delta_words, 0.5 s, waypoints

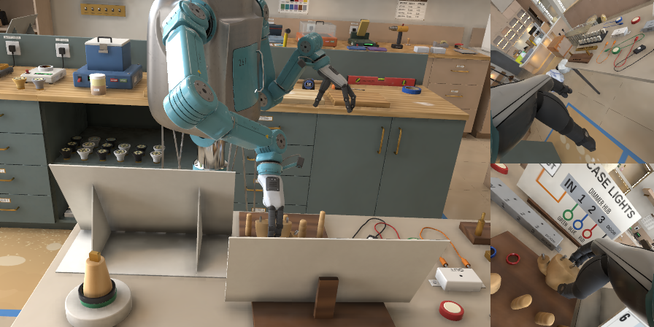R 102 607 1005, 0 100 0, 1 0 -100, 44, tips 15 17 124, 24 76 125, 6 76 125. L 319 409 1488, 0 100 0, -92 0 38, 96, tips 15 12 123, 21 -106 124, 4 -106 125. Base. Camera 686, 2 39 92, 100 -5 0

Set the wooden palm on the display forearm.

R down 3 tipaway 0 close 13t500509500i500492500m500492500 L right 0
